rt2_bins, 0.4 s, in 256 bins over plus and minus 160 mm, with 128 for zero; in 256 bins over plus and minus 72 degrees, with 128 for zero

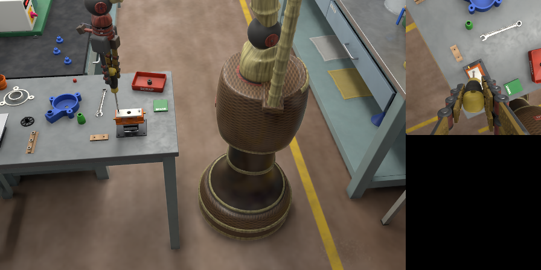R 561 280 1122, 2 1 -100, -18 -98 -1, 31. Base. Camera 140 1290 1974, 6 -67 -74, -99 -11 2

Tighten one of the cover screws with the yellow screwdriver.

0 125 125 127 129 130 43 255 128 128 128
